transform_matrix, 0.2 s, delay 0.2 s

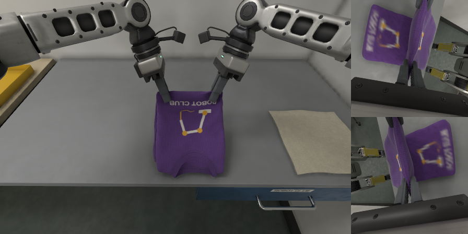R 480 -107 979, -27 32 -91, 96 2 -28, 7. L 478 25 980, -25 -32 -91, -96 -2 28, 7. Base. Head 0 49. Camera 118 0 1302, 66 0 -75, 0 -100 0
right matrix: 0.071 0.960 -0.272 0.480 0.949 0.020 0.316 -0.107 0.308 -0.280 -0.909 0.979; gripper: 0.007
left matrix: 0.112 -0.961 -0.255 0.478 -0.945 -0.024 -0.325 0.025 0.306 0.277 -0.911 0.980; gripper: 0.007
base: 0.000 0.000 0.000
head: 0.001 0.850

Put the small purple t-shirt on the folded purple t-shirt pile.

right matrix: 0.067 0.962 -0.265 0.506 0.955 0.015 0.296 -0.106 0.289 -0.273 -0.918 0.959; gripper: 0.005
left matrix: 0.107 -0.960 -0.257 0.505 -0.951 -0.023 -0.309 0.027 0.291 0.278 -0.916 0.959; gripper: 0.005
head: -0.001 0.849
